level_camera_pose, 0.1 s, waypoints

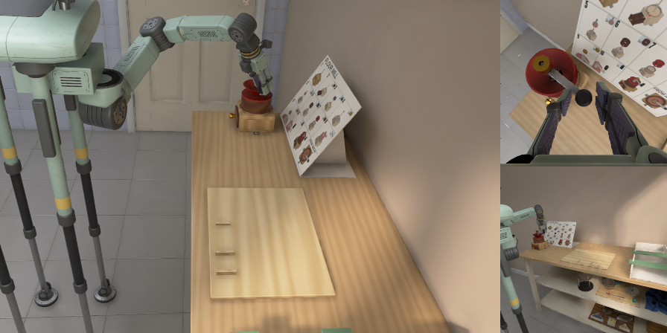R 95 650 1449, 33 88 34, 69 2 -72, 41. Base. Camera 1710, 5 57 82, 100 -8 0
R524662612533588534569502428041 B500500500

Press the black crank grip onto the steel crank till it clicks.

R523659611533587535569503428041
